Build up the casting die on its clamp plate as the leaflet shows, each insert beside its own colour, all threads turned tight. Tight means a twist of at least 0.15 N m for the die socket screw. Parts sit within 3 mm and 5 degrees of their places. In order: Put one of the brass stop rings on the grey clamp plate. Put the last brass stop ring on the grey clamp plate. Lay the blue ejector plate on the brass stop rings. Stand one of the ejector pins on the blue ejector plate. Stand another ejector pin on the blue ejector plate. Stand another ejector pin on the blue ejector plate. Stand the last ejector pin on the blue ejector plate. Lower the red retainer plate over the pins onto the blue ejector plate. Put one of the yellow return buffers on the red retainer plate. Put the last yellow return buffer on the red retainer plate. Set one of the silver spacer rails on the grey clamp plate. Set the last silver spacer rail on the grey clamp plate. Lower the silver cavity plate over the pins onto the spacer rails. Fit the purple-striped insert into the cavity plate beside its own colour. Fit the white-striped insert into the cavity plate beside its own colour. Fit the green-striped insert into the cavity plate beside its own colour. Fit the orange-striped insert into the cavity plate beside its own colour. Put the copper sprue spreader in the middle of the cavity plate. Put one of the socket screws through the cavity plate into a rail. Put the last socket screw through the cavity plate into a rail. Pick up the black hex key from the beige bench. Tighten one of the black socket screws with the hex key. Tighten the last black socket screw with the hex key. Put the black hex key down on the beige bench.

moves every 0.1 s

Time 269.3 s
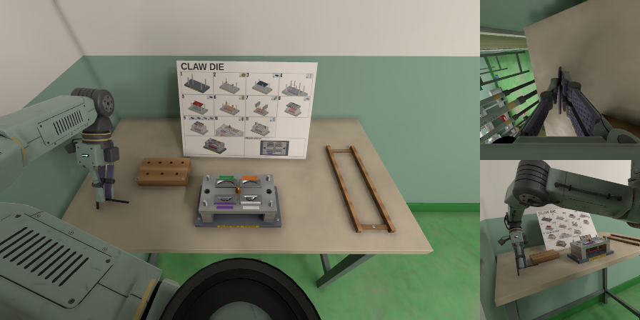C549 R405624326493582443510557581006e417549274 E500549

R501506500
R501506502502500500500
R500505504505500499500
R500506504511500498500
R500506503516500498500
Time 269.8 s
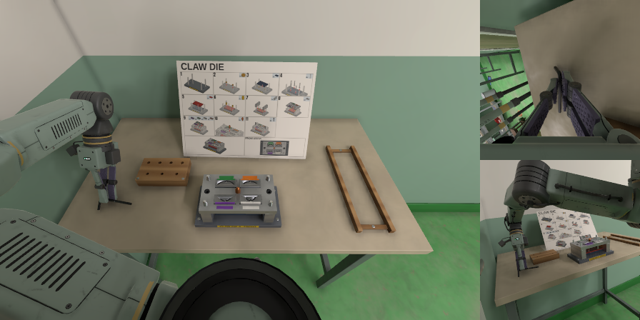C549 R405627327494586450511550586007e416550271 E500549

R500505502519500498500e490504461
R500505501521500497500e490508455
R500506500522500497500e492508453
R500505500521500497500
R500504500518500498500
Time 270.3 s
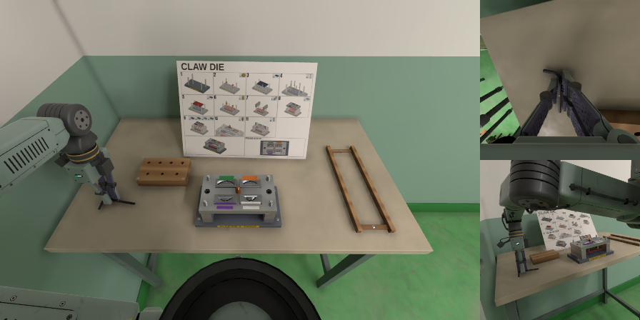C549 R405629328498598482512518598007e412552248 E500549

R500505499515499498500
R500504499509499499500
hold
hold
R500492501
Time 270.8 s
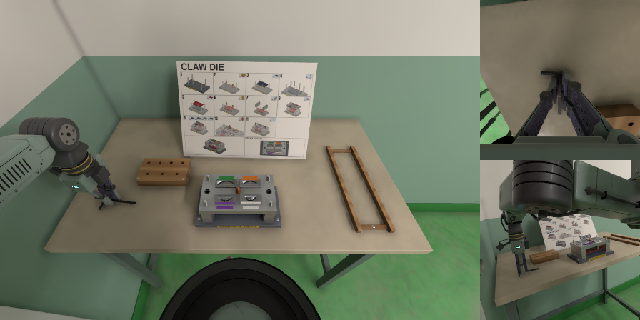C549 R405631327500600500511500599007e412555238 E500549

R500484504
R499480515
R498480528
R498486540
R497492547
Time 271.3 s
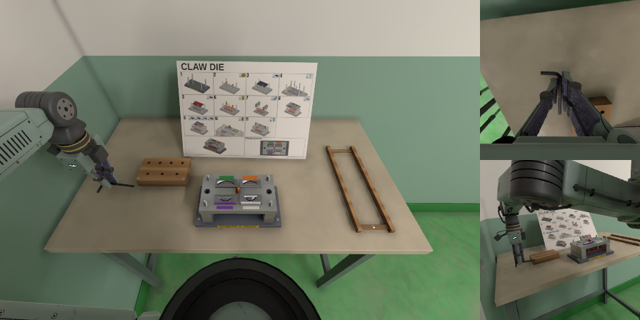C549 R405622339500600500511500599007e412552249 E500549

R497498550
R497501550
R497502549
R497502549
R497505550
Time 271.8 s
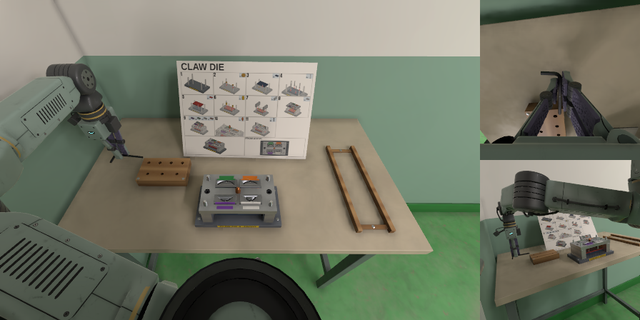C549 R403621366501600499511501599007e416556277 E500549

R497507550
R497509547
R496511543
R497515529
R498516517
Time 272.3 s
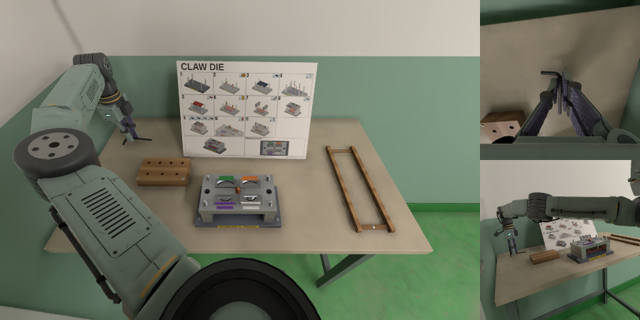C549 R402627389501600499511501599006e430565304 E500549

R498513507
R499509502
hold
hold
R500501499500500500510
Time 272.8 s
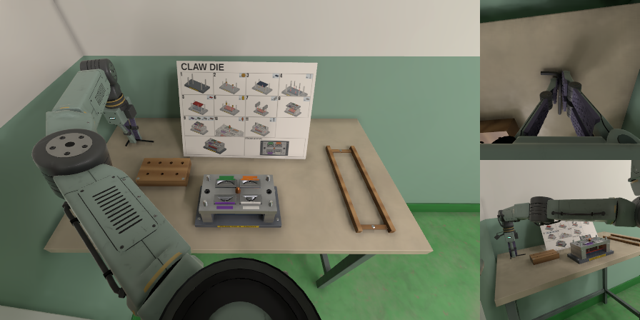C549 R402631391500600500511500599007e431567306 E500549

R500501499500500500508
hold
hold
hold
hold
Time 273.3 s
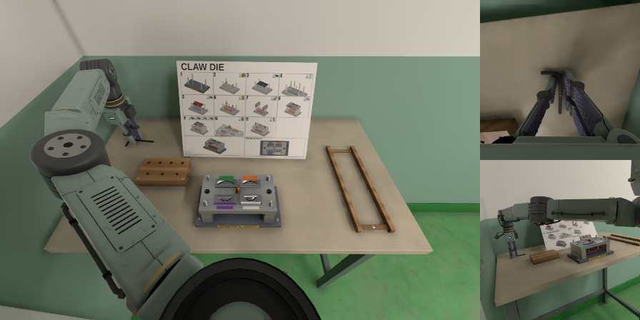C549 R402630391500600500512500599014e431567305 E500549

R500488500
R500474500
R500461500
R500458500
R500464500
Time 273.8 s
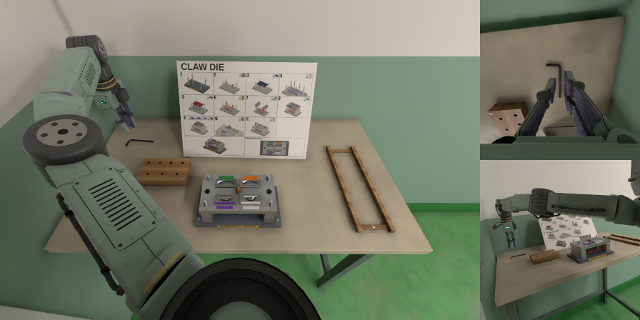C549 R402614391500600500511500599015e433560306 E500549

R500473500
R500485500
hold
hold
hold
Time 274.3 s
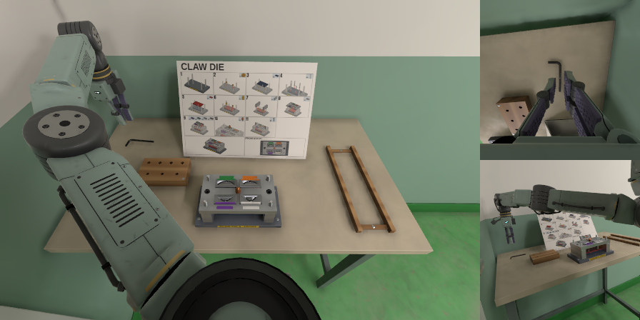C549 R402608391500600500511500599015e435557307 E500549

hold
hold
hold
hold
hold
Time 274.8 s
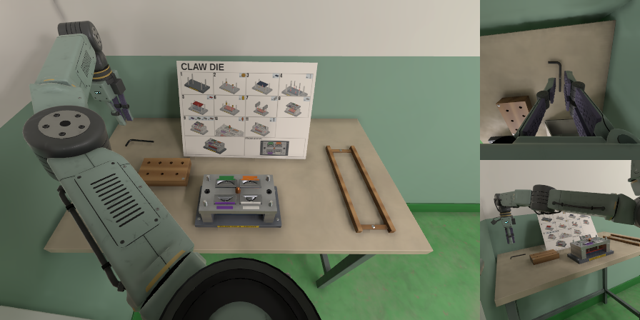C549 R402608391500600500511500599015e435557307 E500549

done
